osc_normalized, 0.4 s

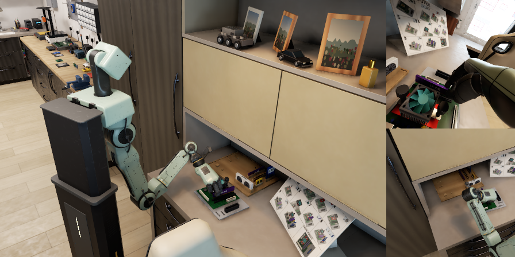R 457 -266 74, 16 -23 -96, -48 -87 13, 2, tips 19 46 149, 30 67 150, 7 67 150, -13 52 67. Base. Camera -702 -895 1148, 73 49 -47, 56 -83 1

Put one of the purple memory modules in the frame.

[0.001, 0.005, -0.016, 0.000, 0.000, 0.014, 1.00, 0.000, 0.000, 0.000, 0.000, 0.000, 0.000, 0.000, 0.000, 0.000, 0.000, 0.000, 0.000, 0.000, 0.000, 0.000]
